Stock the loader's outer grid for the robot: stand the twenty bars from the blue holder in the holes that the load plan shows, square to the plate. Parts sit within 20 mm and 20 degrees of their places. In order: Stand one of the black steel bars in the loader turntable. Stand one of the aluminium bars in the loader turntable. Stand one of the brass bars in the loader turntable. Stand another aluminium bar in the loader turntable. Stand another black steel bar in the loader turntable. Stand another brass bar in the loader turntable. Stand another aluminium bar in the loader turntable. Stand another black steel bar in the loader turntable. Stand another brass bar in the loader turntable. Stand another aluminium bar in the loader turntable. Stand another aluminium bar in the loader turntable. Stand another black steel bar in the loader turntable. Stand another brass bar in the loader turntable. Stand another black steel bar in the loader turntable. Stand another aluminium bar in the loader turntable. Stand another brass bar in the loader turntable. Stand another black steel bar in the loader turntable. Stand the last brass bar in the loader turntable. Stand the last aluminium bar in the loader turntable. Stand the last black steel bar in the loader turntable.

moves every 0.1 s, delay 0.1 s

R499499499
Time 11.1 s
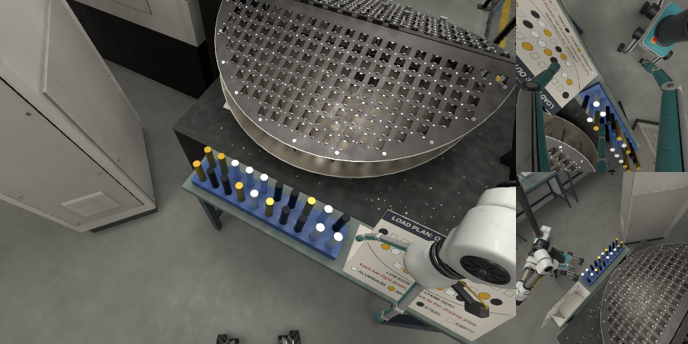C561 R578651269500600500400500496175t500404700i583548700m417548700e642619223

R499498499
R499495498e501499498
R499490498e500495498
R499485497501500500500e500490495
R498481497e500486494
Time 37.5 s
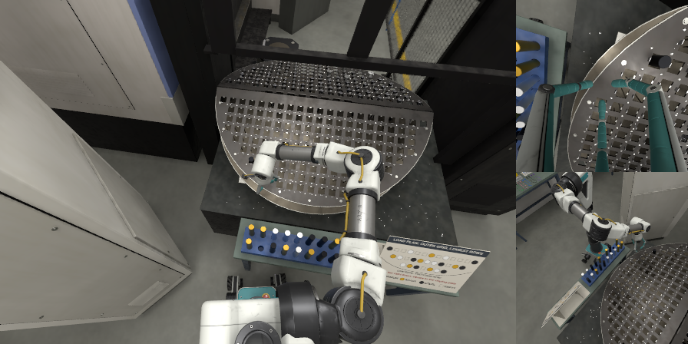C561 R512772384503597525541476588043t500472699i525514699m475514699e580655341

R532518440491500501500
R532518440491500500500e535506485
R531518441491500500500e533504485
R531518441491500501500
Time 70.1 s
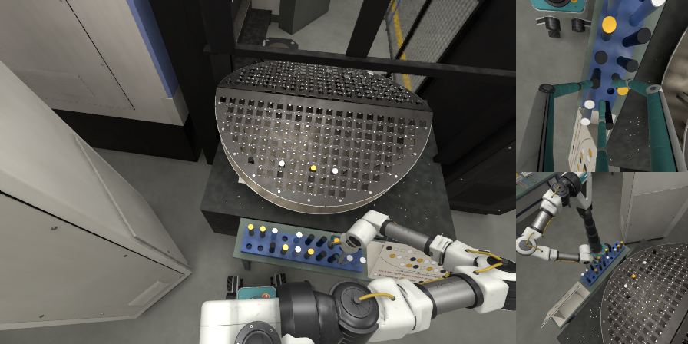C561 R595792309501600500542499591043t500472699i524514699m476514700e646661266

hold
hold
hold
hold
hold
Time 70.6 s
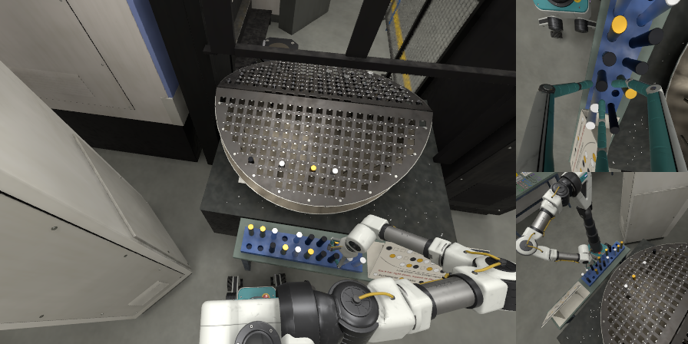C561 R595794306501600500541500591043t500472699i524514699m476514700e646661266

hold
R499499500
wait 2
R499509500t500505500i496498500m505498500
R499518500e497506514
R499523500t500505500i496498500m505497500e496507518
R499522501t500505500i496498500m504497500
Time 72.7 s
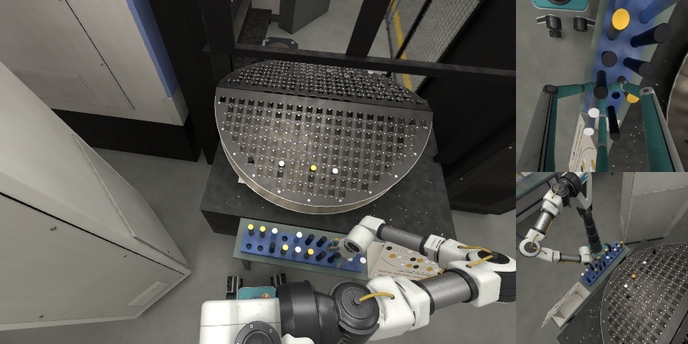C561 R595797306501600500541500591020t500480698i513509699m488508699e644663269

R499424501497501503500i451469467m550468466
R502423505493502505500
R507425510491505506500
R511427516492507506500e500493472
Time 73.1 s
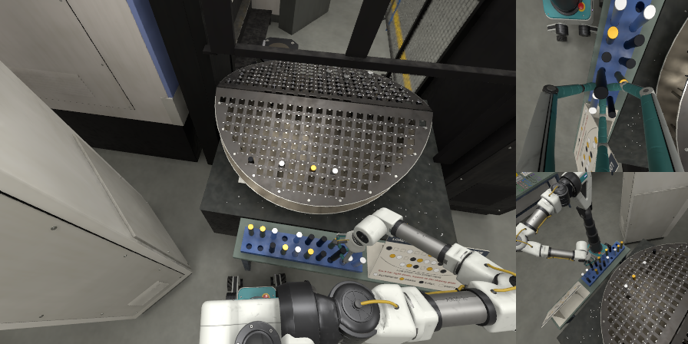C561 R595774307497600496543505590020t500481698i513509699m489508699e647656255

R517432524496508503500e499496478
R522438530500509500500e499498485
R529447538504509497500e499500493
R533457544505510496500
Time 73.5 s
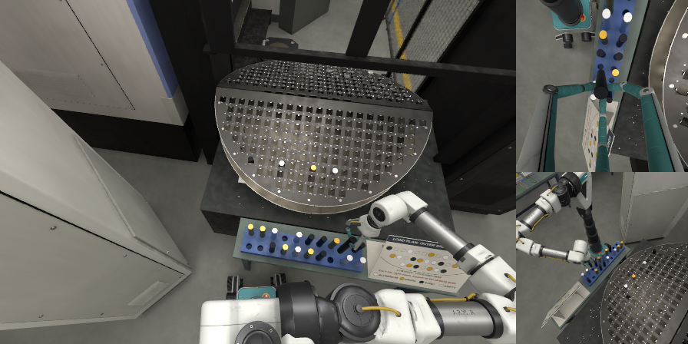C561 R601753315494600493550510586020t500481698i513509699m489508699e647654248

R537467549506510495500
R539475551506510495500
R540481553507509495500i451468466m549467465
R541485554507509496500
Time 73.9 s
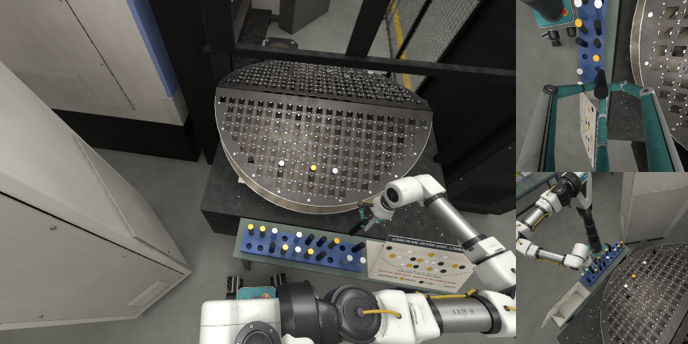C561 R613744331498600499560502580020t500481698i513509699m489508699e647654250

R542487555506509497500
R542488556504510498500
R542488556503510498500
R542488556502509498500
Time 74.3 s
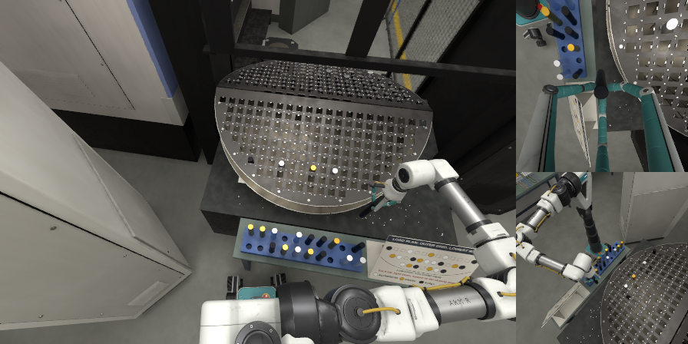C561 R627741349501600504567496574020t500481698i513509699m488508699e646653259

R542488556503509499500
R541488556503509499500i452467467
R539490557503510499500
R536492558503510499500
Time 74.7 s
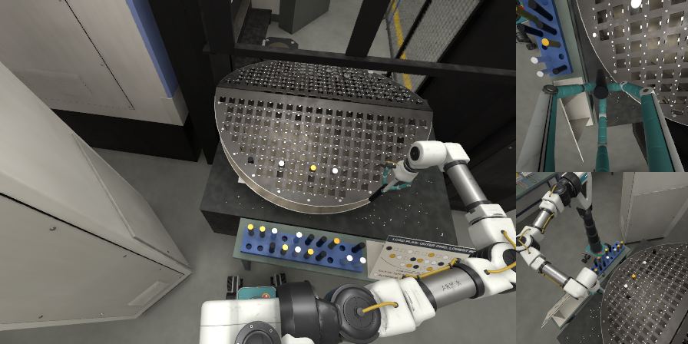C561 R640739367502600506575495566020t500481698i513509699m489508699e644654272

R530497559502508499500e477500560
R522502557502507499500e472503562
R515504548
R508504536
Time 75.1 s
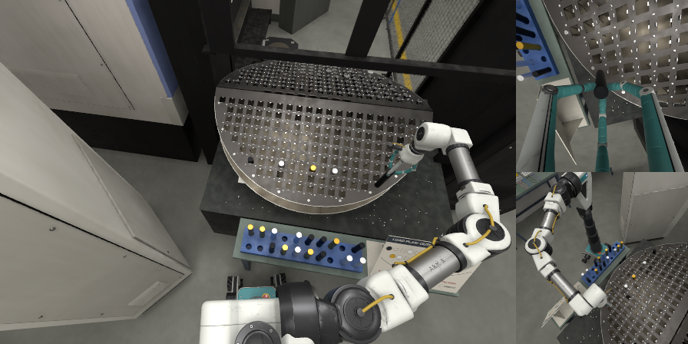C561 R650740386502600507580494559020t500480698i513508699m489508699e637655290

R503502521
hold
hold
R498495499501500499500
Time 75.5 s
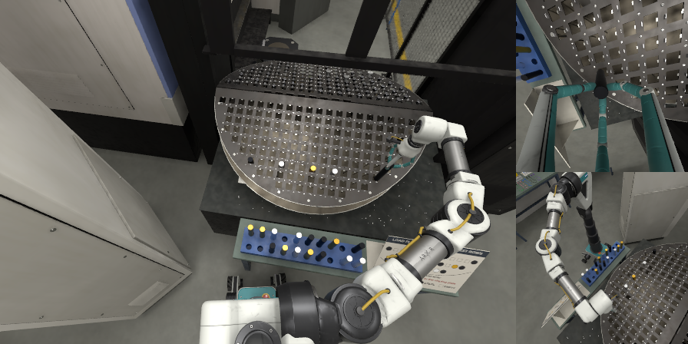C561 R652742393503600507581493558020t500480698i513508699m489508699e632656300

hold
hold
R499498499
R500500499
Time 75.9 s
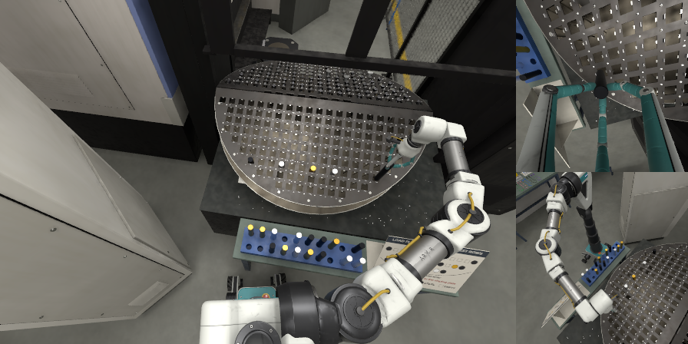C561 R652742394503600508581493558020t500480698i513508699m489508699e632656300

R500502500500500501500
R500502501
R500500504t500540482i451467466m548466465
R499500505502500500500
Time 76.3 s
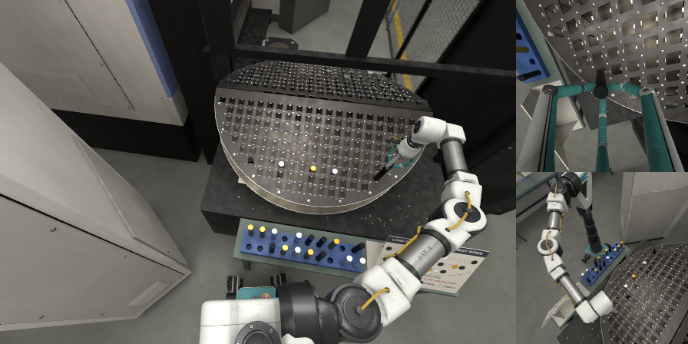C561 R653744394503600508581493558020t500480698i513508699m489508699e631657301

R498504500506500499500
R497511492511500498500
R496523484515500497500
R496534481518500497500
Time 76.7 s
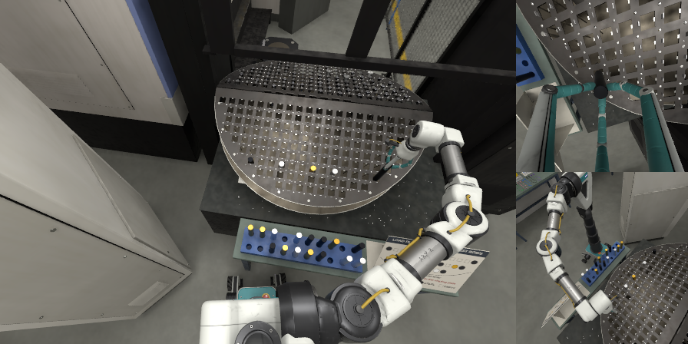C561 R653748395504599514581489558020t500479698i513508699m488507699e632658299

R495545484519500497500
R495552490518500498500
R496550498513500499500
R498544503i453468467m548468466
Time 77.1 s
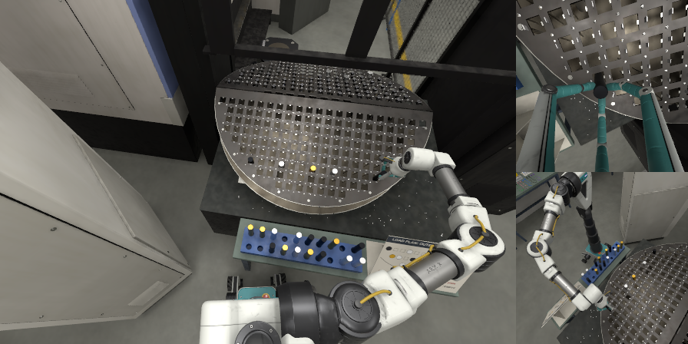C561 R652763393507594532580476554020t500479698i513507699m488506698e639662286

R499532506e492518516
R499522505e492513516
R499511502
hold
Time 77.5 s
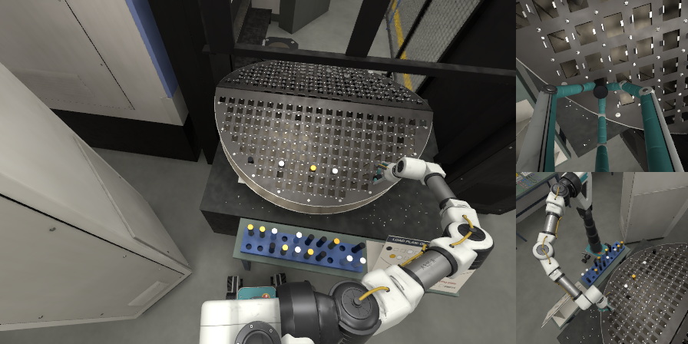C561 R652774395507593536580474553020t500479698i513507699m488507698e637666287

R498498498501500499500
hold
hold
hold
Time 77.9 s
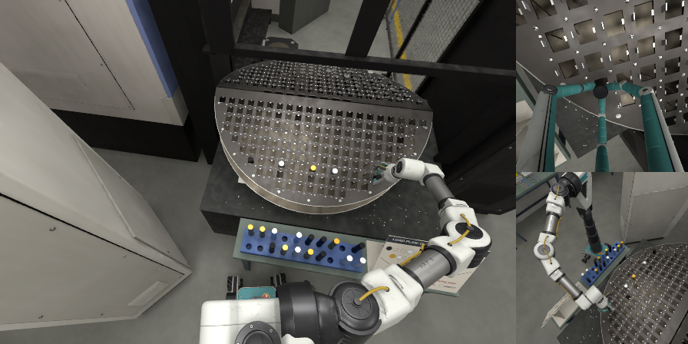C561 R653775396507593536580473553020t500479698i513507699m488507698e637667289

R498499499t500532488i462474477m537475478
Rt500511497i486491495m514491495
Rt500499500i501500500m499500500
R497496498t500499500i501501500m499500500
R496482493500500500500t500499500i501501500m499501500
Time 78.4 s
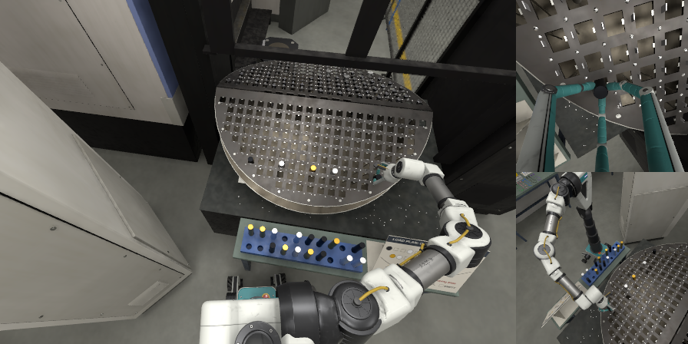C561 R653775396508593536580473553022t500478698i514508700m487507699e637667289

R493466485t500498500i501501500m499500500
R480461474498498500500t500494500i506503499m495503499
R464468464496496500500t500493501i510505500m490506500
R450484460495494500500t500496501i508504500m491505500
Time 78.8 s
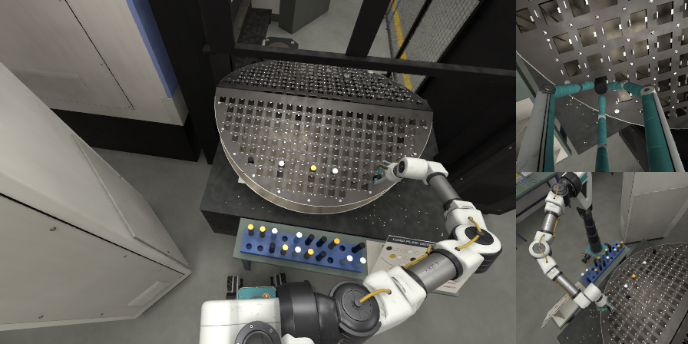C561 R651768393507593536580473553029t500474698i517510699m484509699e640663284

R442498460494492500500t500500501
R439506460494492500500t500502500
R438510460494492500500
R437511460493492500500t500501500
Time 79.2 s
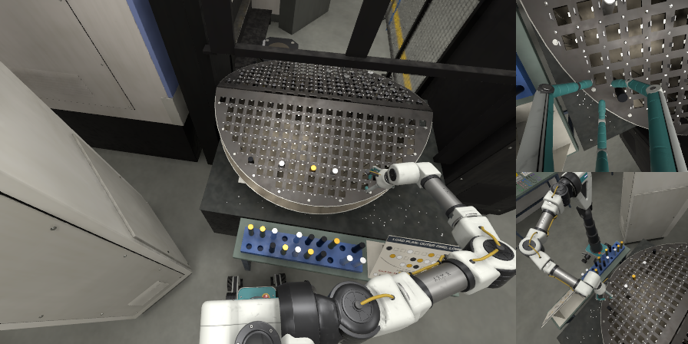C561 R635765381505595532576475560044t500471699i524514699m475514699e643659276

R437512460493492500500
R437512460493492500500
R437512460494492500500
R437512460494492500500e497503509
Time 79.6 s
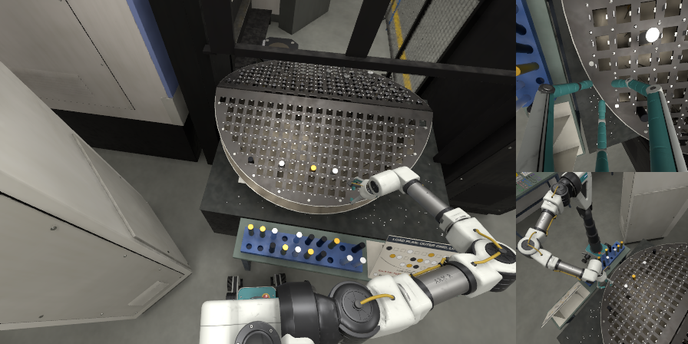C561 R615769368503597526570479568043t500472699i525514699m475514699e643660275

R437512460494492500500e495503514
R437512460494492500500
R437512460493492500500
R437512460493492500500
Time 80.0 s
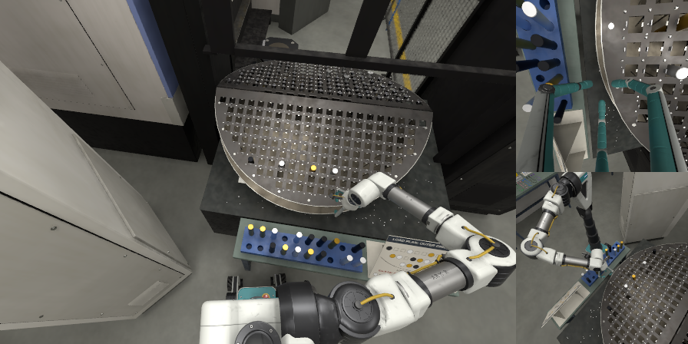C561 R596774355502598520564484575043t500472699i525514699m475514699e642661279

R437512460494492500500
R437512460494492500500
R437512460494492499500
R437512460494492499500
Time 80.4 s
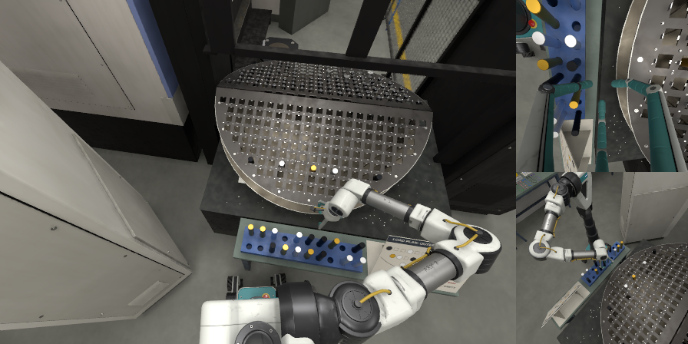C561 R576778342500599513557489582043t500472699i525514699m475514699e639664287

R437513461494492500500e476519538
R438514461494492500500e471521540
R439516461494492500500e466524541
R442520463494492500500
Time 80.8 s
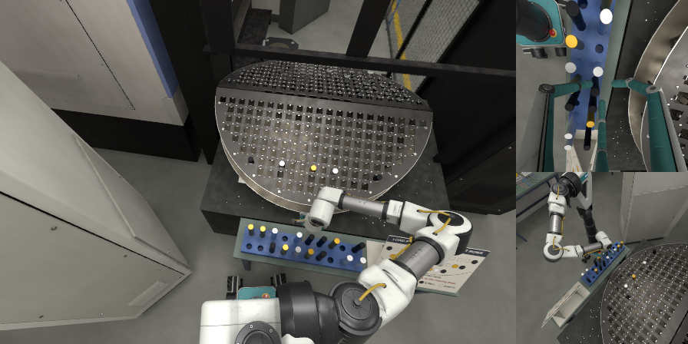C561 R557783330500600507549494587043t500472699i525514699m475514699e631671300

R447523465495493500500
R457523472496495500500
R469520479
R481513487
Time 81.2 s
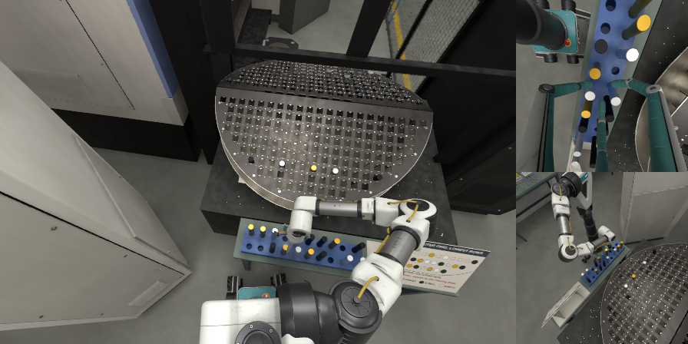C561 R540790318500600501542499591043t500472699i525514699m475514699e620680311

hold
hold
hold
hold
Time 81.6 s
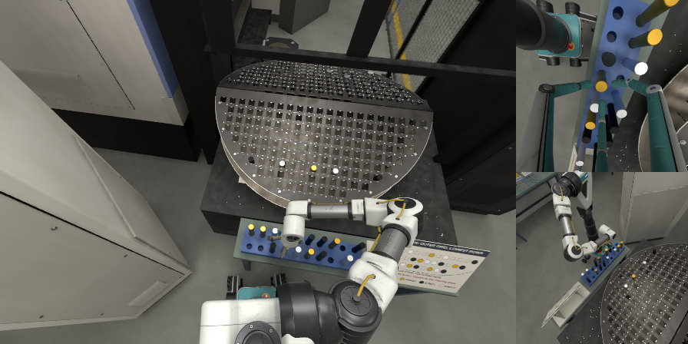C561 R536793315500600500542500591043t500472699i525514699m475514699e616684314

R499509500t500502500i498499500m502499500
R499518500t500505500i496498500m504498500
R500523500
R500522500t500505500i496498500m504498500
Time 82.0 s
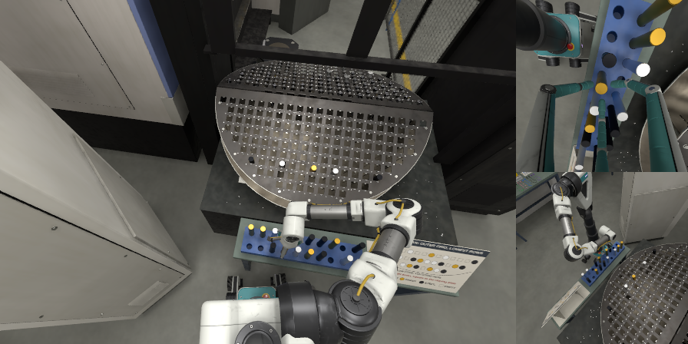C561 R536797316500600500542500591037t500476699i522513699m478513699e616685314

R500515499t500504500i496498500m504498500
Rt500505500i496498500
R499503499t500499500i496498500m503498500
Ri496498500m503498500
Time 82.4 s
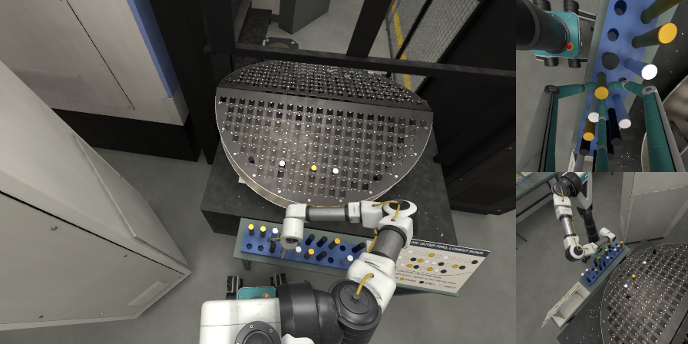C561 R536801315500600500541500591027t500481699i517510699m482510699e614688314

Ri496498500m503498500
Ri501500500m499500500
Rt500516495i481489492m519489493
Rt500533487i462478479m538478480
R499496499t500543479i449470466m551471467
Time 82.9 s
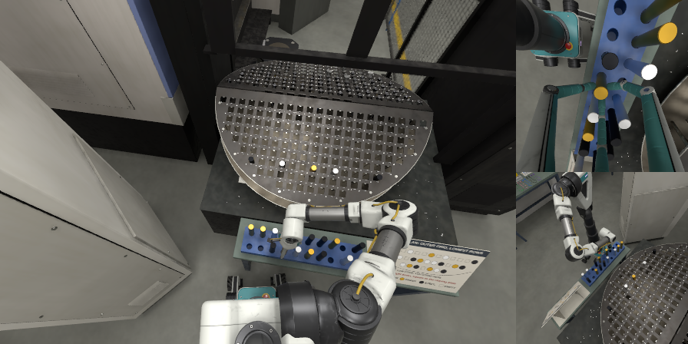C561 R536802316500600500541500591023t500480699i514508699m485509699e614688313

R499481499i449471467
R499463499t500540481i450470467m549470468
R498444499t500539482
R498431499499500500500
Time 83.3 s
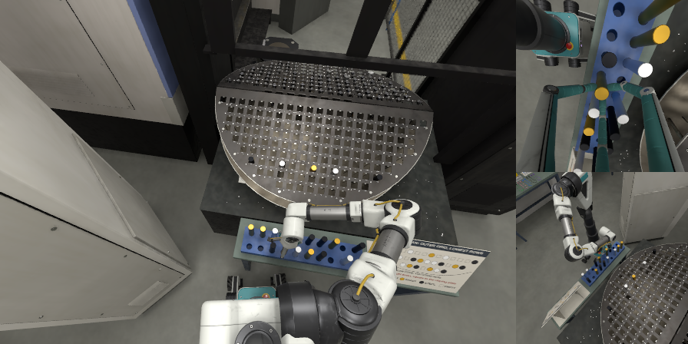C561 R536796315500600500541500591020t500483697i513509698m486509698e615686313

R497426503496500499500e510463504
R496425507492500497500e505463509
R492428516490500497500e497465514
R487433525490500497500e491470517
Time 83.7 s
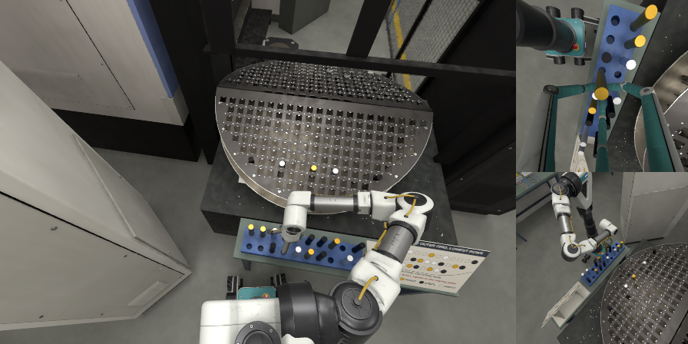C561 R535774317501600496542503591020t500483697i513509698m486509698e618676315

R482439535495500498500e487472519
R479447542501500499500e484475519
R476456548505500500500e482479519
R474463553508500501500e481482518
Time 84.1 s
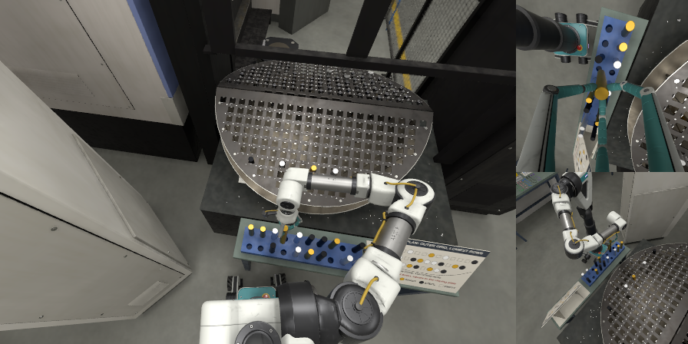C561 R530757327503600491542507591020t500483697i513509698m486509698e614667321

R473471557508500501500e480486518
R472476559508500501500m550469467e478489518
R471480560508500501500e476491518
R471482561509500501500e473491518
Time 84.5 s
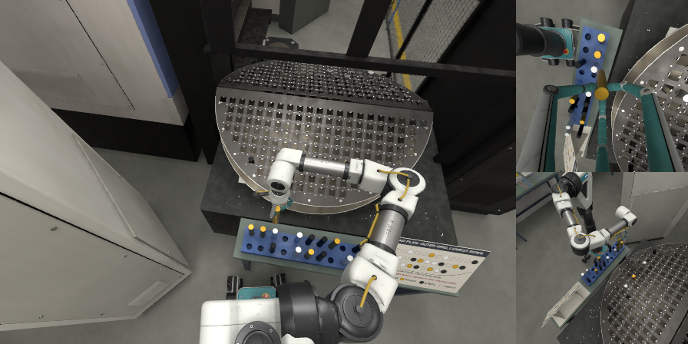C561 R522748346502600499542500591020t500483697i513509698m486509698e607662327

R471483561e471493518
R471483562506500500500e467492519
R471483562e464492519
R471484562503500500500
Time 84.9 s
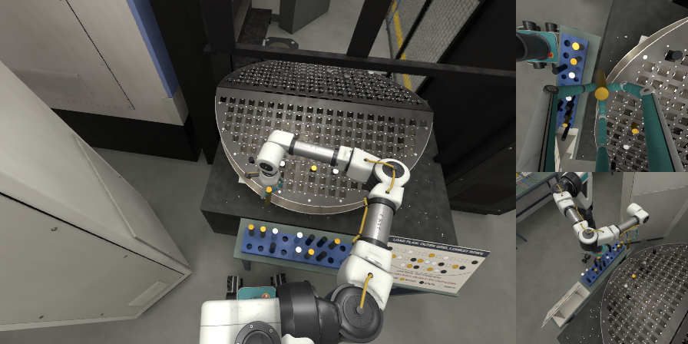C561 R514744366502600506542494591020t500483697i513509698m486509698e597660333

R474486564503500500500
R478489564503500500500
R485495563503500500500
R492501559503500500500t500538483i450469467
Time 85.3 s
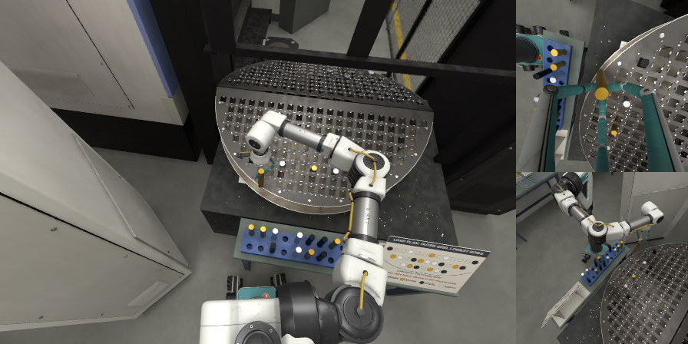C561 R506741387502600507542492591020t500483697i513509698m486509698e584658339

R499505548
R502505536
R503502521
hold
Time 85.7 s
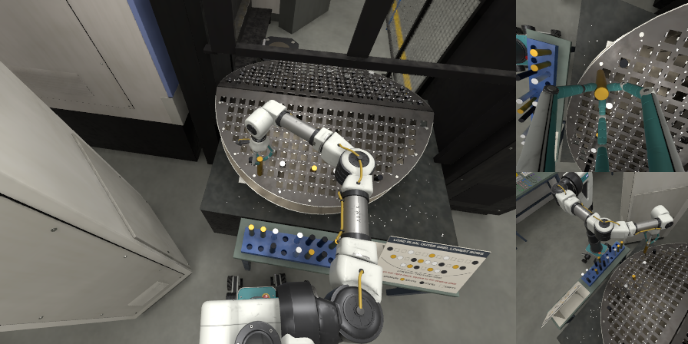C561 R506743402502600509542491590020t500482697i513509698m486509698e575660341

hold
hold
hold
hold
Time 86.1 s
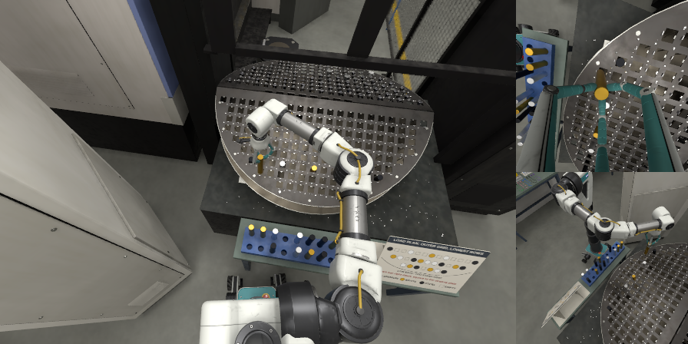C561 R506744404502600509542491590020t500482697i513509698m486509698e574660342

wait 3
R499495498
hold
hold
R498501500
R498506502499500500500
R498508503
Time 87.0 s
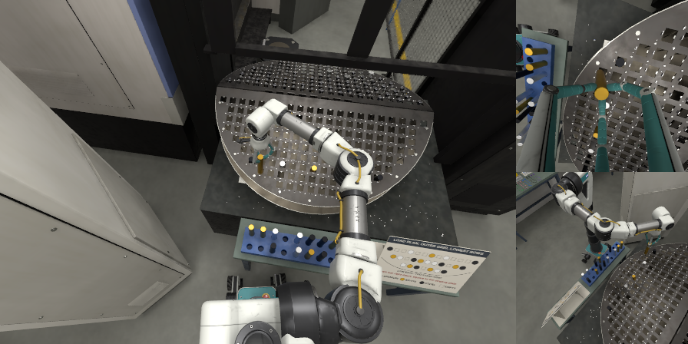C561 R506744405502600510542490590020t500482697i513509698m486509698e574660342

R499506503t500538484i451468467m551470466
R500502504
R501500505502500499500
R500504500506500498500
